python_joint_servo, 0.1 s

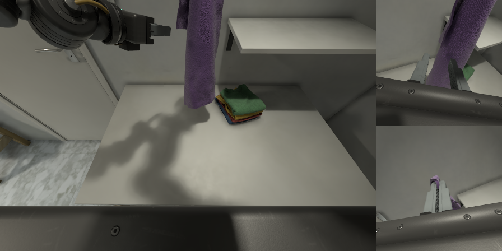R joints 163 -11 -117 81 -79 -5 6, 570 -33 681, 96 -27 -11, -27 -96 0, 3. L joints 133 37 -105 133 -41 -29 -29, 535 76 431, 76 -56 -33, -58 -81 2, 36. Torso joints 668. Base. Head 0 54. Camera 123 0 573, 58 0 -81, 0 -100 0
right.servo_j([2.846, -0.184, -2.047, 1.408, -1.383, -0.095, 0.098])
right.gripper.move(0.003)
left.servo_j([2.328, 0.653, -1.832, 2.314, -0.720, -0.513, -0.498])
left.gripper.move(0.036)
torso.move(0.668)
base.move(0.000, 0.000, 0.000)
head.move(0.000, 0.951)

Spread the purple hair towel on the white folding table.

right.servo_j([2.843, -0.205, -2.057, 1.377, -1.396, -0.084, 0.093])
left.servo_j([2.412, 0.565, -1.845, 2.278, -0.826, -0.458, -0.341])
head.move(-0.001, 0.949)
